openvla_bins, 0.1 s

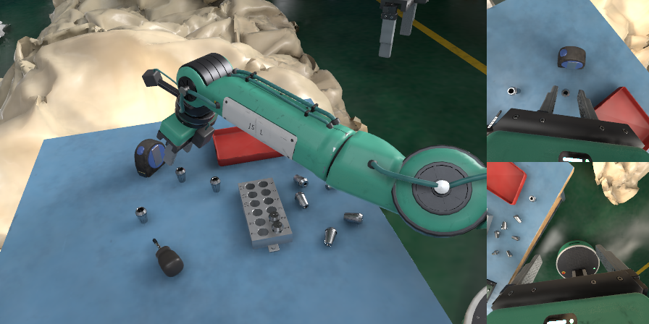R 303 -244 790, 8 78 62, 57 -55 61, 110. L -130 -20 792, -34 53 78, 58 -54 62, 40. Camera 545, -7 -78 -62

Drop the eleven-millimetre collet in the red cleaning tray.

128 128 128 128 128 128 255 128 135 134 128 128 128 93
